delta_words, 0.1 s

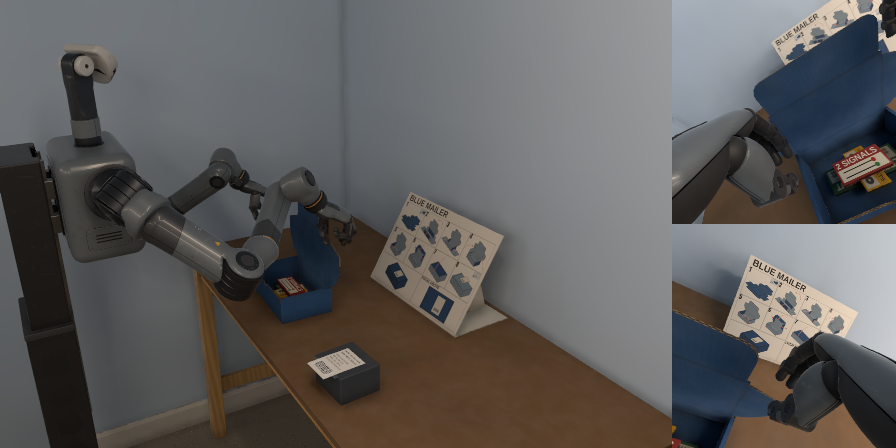R -17 718 1644, -5 99 15, 96 0 27, 26, tips 17 25 123, 25 68 124, 6 68 124, -13 40 67. L -226 734 1838, 7 99 -10, -87 1 -50, 20, tips 17 -29 122, 25 -66 124, 6 -66 124, -13 -40 66. Base. Camera 1759, -1 38 93, 100 2 0

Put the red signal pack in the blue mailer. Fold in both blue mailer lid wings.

R right 1 down 2 near 1 tipaway 0 open 1t500499500i500500500m500500500r500500500 L left 12 up 37 away 33 tipnear 1 ccw 1 open 7t499504502i500497501m500497501r500500500 B500500500
